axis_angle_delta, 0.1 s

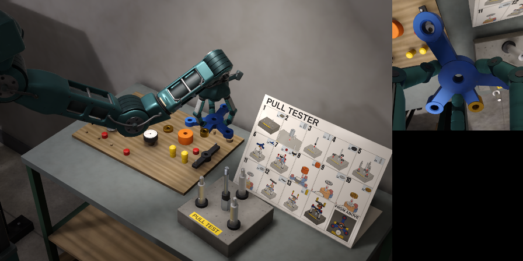R 571 -249 242, 1 0 -100, -73 -68 -1, 49, tips 0 -32 151, 30 18 151, -27 16 151. Base. Camera -565 -1063 1271, 63 49 -61, 61 -80 -1

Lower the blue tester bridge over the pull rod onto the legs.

position: -0.7 -1.0 0.2; rotation: 0.00 0.00 -1.00 1.5; gripper: 3.4; thumb: 0.0 2.6 -1.1; index: -3.4 -1.7 -1.7; middle: 3.2 -2.1 -2.0
base: 0.0 0.0 0.0
